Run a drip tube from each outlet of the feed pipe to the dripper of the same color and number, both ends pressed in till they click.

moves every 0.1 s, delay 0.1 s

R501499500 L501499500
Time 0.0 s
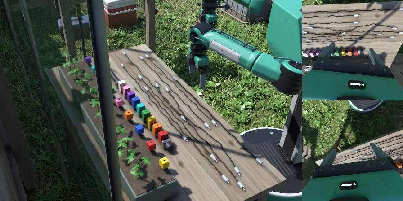C538 R569719670500600500527500404110e585676760 L545713563500600500526500403110e617671505

B502497502
B508488508
B516477516
L498501502 B523467522
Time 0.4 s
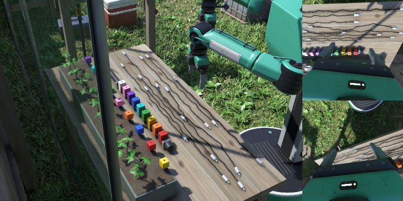C538 R565718671500600501529501404110e577676761 L543713562500600500528500404110e616671507

B529460527
L500499502 B533454532
B535452534
B535452533
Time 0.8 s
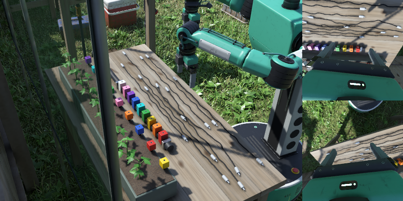C538 R545719674501600500537500407110e556676764 L532714564501600500536499407110e611671513

B532455531
B528460528
B523468523
B516477515
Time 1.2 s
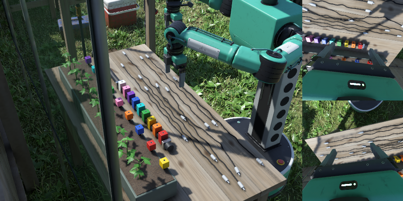C538 R523719675501600500545500411110e525676766 L521713565501600500544499410110e604671521

B508488508
R504498499
hold
hold
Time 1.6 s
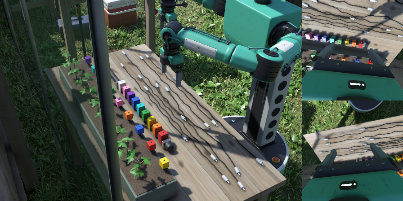C538 R519719675500600500547500412110e515676766 L518713565501600500546499411110e602671523

hold
hold
hold
hold
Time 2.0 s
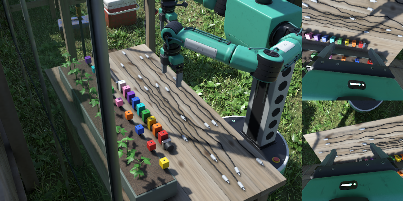C538 R519719675501600500547500412110e515676766 L518713565501600500546499411110e601671524

hold
hold
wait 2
R503500498499501499500
R506501495498502497500
